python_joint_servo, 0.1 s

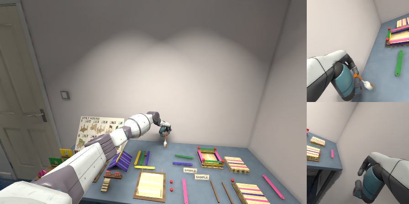R joints 33 49 -12 117 27 -60 32, 722 -365 171, 35 0 -94, 94 0 35, 6, tips 24 39 133, 26 78 135, 8 54 93. L joints 76 48 -43 52 72 -53 -19, 908 586 122, 6 0 -100, -99 16 -6, 2, tips 24 -41 133, 27 -71 135, 9 -55 82. Torso joints 500. Base. Camera 172 63 713, 71 64 -30, 67 -74 0
right.servo_j([0.577, 0.862, -0.208, 2.044, 0.463, -1.047, 0.565])
right.gripper.move(0.006)
right.move_thumb(0.024, 0.039, 0.133)
right.move_index(0.026, 0.078, 0.135)
right.move_middle(0.008, 0.054, 0.093)
left.servo_j([1.335, 0.841, -0.752, 0.915, 1.252, -0.919, -0.324])
left.gripper.move(0.002)
left.move_thumb(0.024, -0.041, 0.133)
left.move_index(0.027, -0.071, 0.135)
left.move_middle(0.009, -0.055, 0.082)
torso.move(0.500)
base.move(0.000, 0.000, 0.000)

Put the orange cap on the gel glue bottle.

left.servo_j([1.317, 0.828, -0.746, 0.893, 1.254, -0.894, -0.343])
left.gripper.move(0.000)
left.move_thumb(0.025, -0.044, 0.132)
left.move_index(0.028, -0.067, 0.134)
left.move_middle(0.009, -0.054, 0.082)
